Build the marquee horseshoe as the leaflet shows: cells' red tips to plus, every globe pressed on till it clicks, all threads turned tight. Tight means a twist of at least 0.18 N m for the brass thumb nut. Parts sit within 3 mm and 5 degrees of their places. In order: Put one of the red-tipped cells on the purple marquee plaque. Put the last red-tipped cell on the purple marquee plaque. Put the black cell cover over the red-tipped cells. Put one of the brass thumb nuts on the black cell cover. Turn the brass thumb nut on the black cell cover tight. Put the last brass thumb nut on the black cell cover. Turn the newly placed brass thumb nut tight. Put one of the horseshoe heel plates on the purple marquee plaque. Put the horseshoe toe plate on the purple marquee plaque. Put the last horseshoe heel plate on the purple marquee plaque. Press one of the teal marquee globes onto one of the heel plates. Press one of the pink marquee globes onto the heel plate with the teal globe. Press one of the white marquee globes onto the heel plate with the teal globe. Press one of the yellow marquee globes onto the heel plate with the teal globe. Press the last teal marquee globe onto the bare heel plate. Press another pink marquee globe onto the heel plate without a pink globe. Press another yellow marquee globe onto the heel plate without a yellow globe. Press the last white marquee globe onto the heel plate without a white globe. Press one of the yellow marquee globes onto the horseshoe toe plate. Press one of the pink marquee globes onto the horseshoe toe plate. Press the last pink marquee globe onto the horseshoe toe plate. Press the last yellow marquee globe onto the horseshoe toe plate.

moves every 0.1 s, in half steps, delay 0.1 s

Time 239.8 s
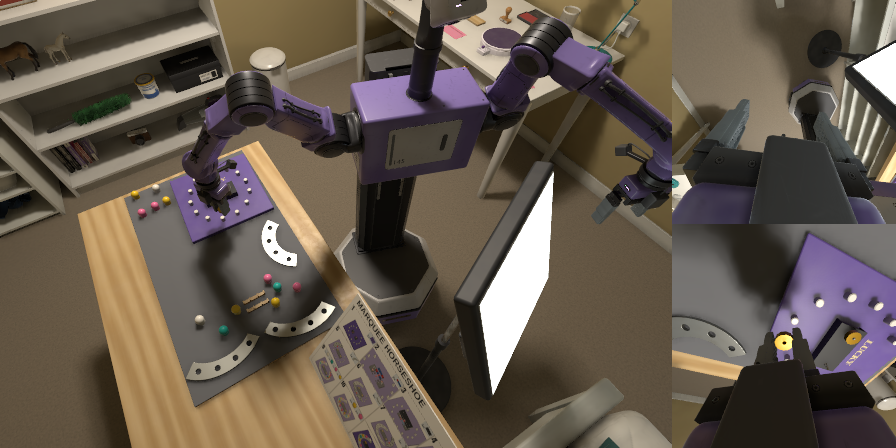C556 R403744436500600499411500545025e454625415 L666693385500600500402500481094e604615436

R491502631502442500500e455536507
R492506623502452500500e450544502
R494514604500466502500e451548499
R496520581500478502500e454548501
R498522553e465540499
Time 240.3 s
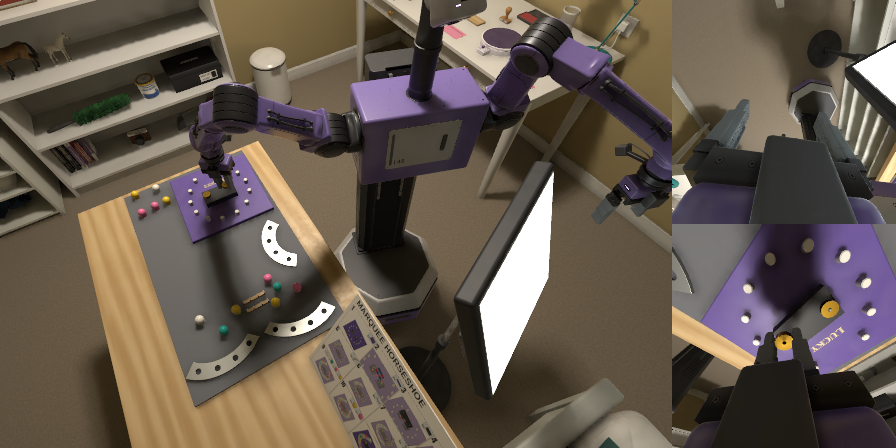C556 R402746461500600499401500511025e444632417 L666693385500600500402500481094e604615436

R498520529e477530497
R500514510e487518496
R500508502
hold
hold
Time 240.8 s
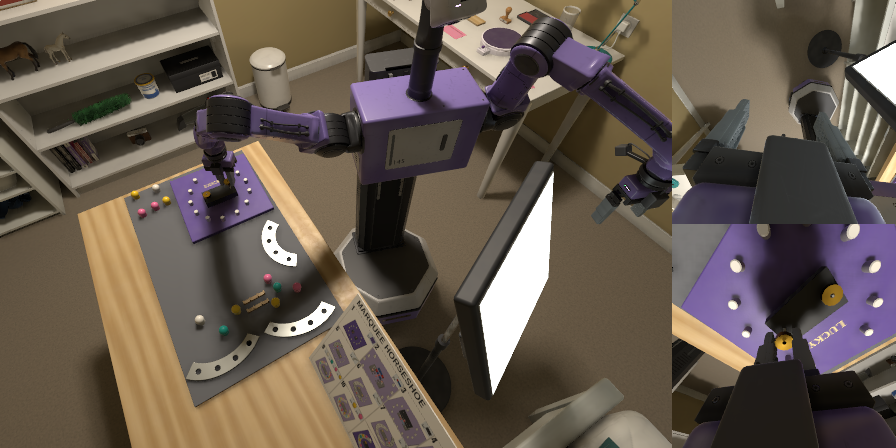C556 R402749466500600500400500508025e439638416 L666693385500600500402500481094e604615436

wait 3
R500500500
R500502502
R500504502
R500508502
R500512500
R500514500
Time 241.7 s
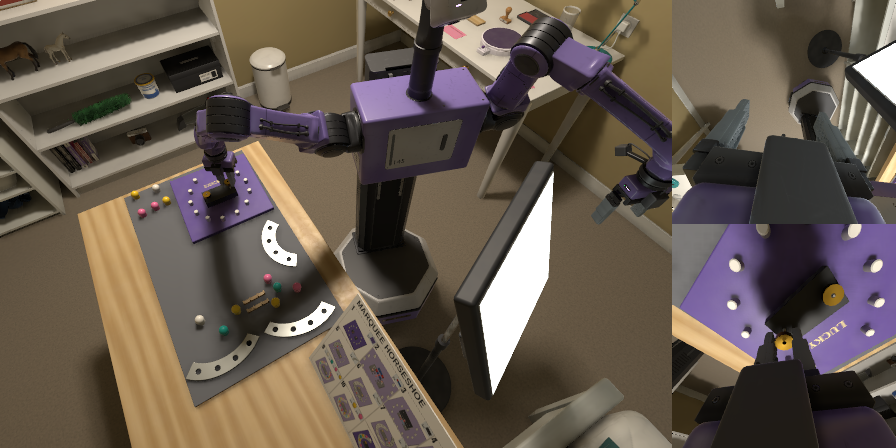C556 R402750466500600500400500508025e439639416 L666693385500600500402500481094e604614436

R500514500
R500514500
R500514500
R500512500e493512497
R500510502e495514493
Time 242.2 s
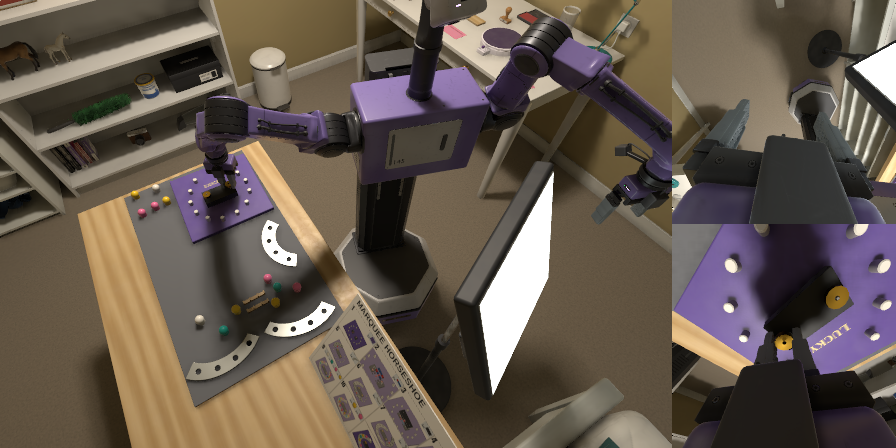C556 R402753466500600500400500508025e437640417 L666693385500600500402500481094e604614436

hold
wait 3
R500500500
hold
hold
hold
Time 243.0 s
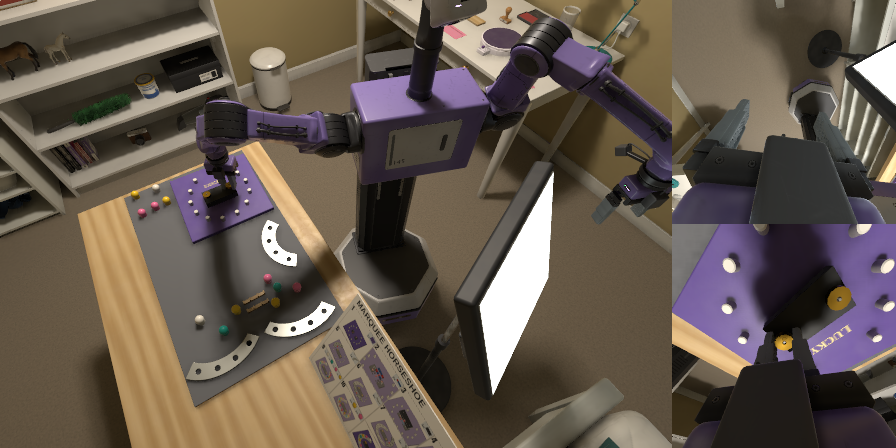C556 R402754466500600500400500508025e437642416 L666693385500600500402500481094e604615436

R500502500500528500500
R500502500500558500500
R500502500500594500500
R500502500500616500500
R500502500500628500500
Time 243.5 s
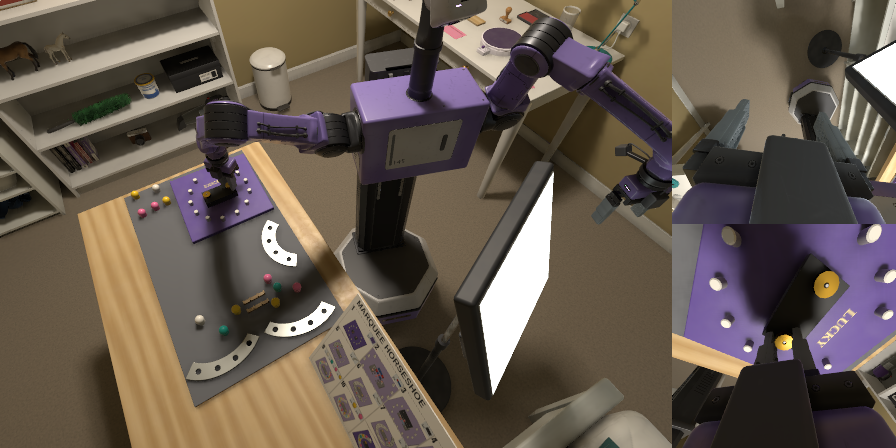C556 R402754466500600500406500534025e437642416 L666693385500600500402500481094e604615436

R500502500500634500500
R500502500500636500500e499512490
R500502500500636500500
R500502500500636500500
R500502500500636500500
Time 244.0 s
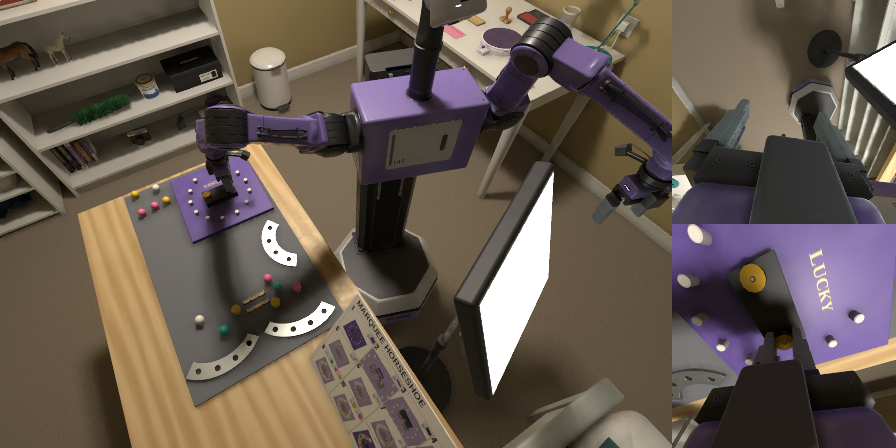C556 R401754466500600500482500598025e437643414 L666693385500600500402500481094e604615436

R500502500500636500500
R500502500498638500500
R500502500498638500500
R500502500500638500500e497510494
R500502500500636500500
